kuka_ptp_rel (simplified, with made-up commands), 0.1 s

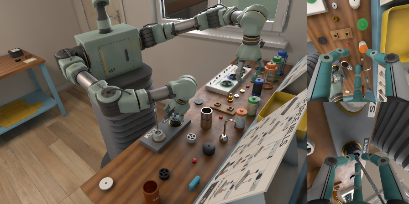R joints 80 -3 -85 71 -112 115 50, 402 114 76, -46 8 -88, -86 22 47, 19, tips 0 -17 146, 16 9 147, -14 8 146. L joints 109 48 -100 75 -121 121 20, 557 379 236, 0 0 -100, 81 59 0, 47, tips 0 32 147, 27 -16 147, -28 -16 147. Torso joints 324. Base. Camera 1023 -326 680, -73 39 -56, 54 84 -11

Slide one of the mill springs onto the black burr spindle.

R: PTP_REL {A1 0.23, A2 -0.03, A3 0.03, A4 -0.16, A5 0.11, A6 0.17, A7 -0.18}
R: GRIP(21.4)
L: GRIP(47.5)
